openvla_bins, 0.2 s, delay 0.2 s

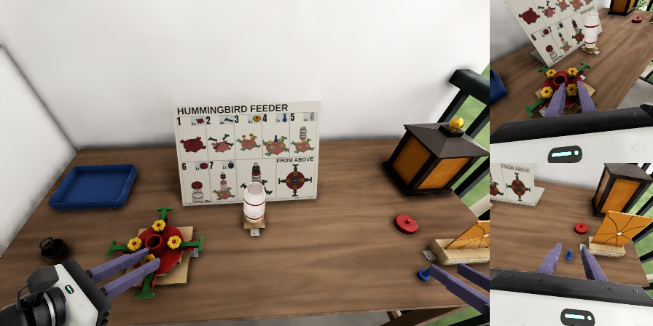R 434 230 470, -4 -9 100, 100 -4 3, 51. L -215 216 495, 49 -6 87, 81 41 -42, 29. Base. Head -4 44. Camera 1339, 0 -72 -69

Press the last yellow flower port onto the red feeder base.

128 128 128 128 128 128 102 128 128 128 128 128 128 38 128 128 128 128 128
